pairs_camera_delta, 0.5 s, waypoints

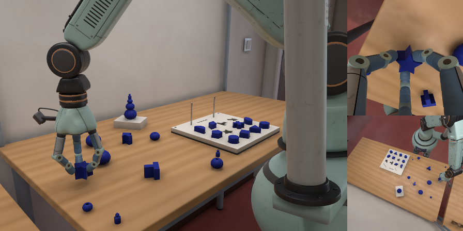R -225 120 685, -1 96 28, 62 -22 75, 28, tips 0 -22 146, 18 10 146, -20 12 146. Base. Camera 365, 0 -96 -29

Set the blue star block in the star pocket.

position x=+77 y=-66 z=+43 rotation rx=+0.0 ry=-2.0 rz=-0.7 grip=-15 thumb thumb_x=+0 thumb_y=+8 thumb_z=-2 index index_x=-10 index_y=-5 index_z=-4 middle middle_x=+8 middle_y=-6 middle_z=-4
